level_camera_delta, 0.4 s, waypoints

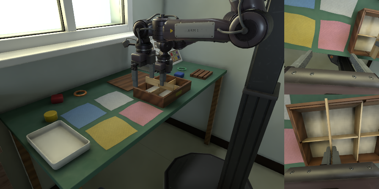R 110 398 926, 0 100 0, 65 0 76, 4. L 7 302 744, 0 100 0, 59 0 81, 110. Base. Camera 482, 0 45 89, 100 0 0

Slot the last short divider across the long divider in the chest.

R500511500500500500496 L500500500500500500500 B500500500
